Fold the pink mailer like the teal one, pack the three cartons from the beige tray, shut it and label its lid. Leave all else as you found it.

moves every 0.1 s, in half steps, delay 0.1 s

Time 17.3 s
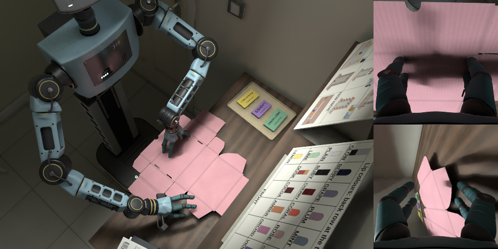C563 R492811317588547512455588483080t519452631i519548631m481548631r481452631e381751338 L480825393511599491565500576112t519567631i519434631m481434631r481567631e511739457

R555510508
R577510511
R581510512 L500514504i500506502
R559506508 Lt501494502r500494502
hold
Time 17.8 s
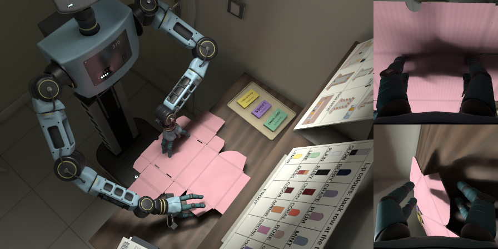C563 R503814318588547512455588483080t519452631i519548631m481548631r481452631e393754342 L480825393516598486565500576112t519567631i519434632m481434631r481567631e511740458

Lr500494502
Lt500494502i500506502
Lm500504501
Lr500494501
R500500502
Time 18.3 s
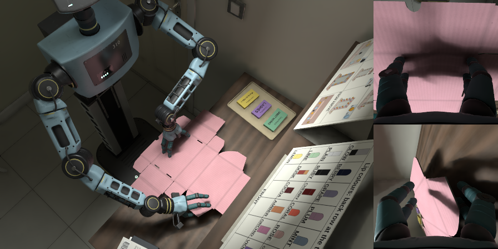C563 R506814319588547511455588483080t519452631i519548631m481548631r481452631e397754343 L480825393516598486565500576112t519566631i519434631m481434631r481567631e511740458

R498500502 Li500507502
Lm500504502r500493502
R498500502
Li500507502
hold
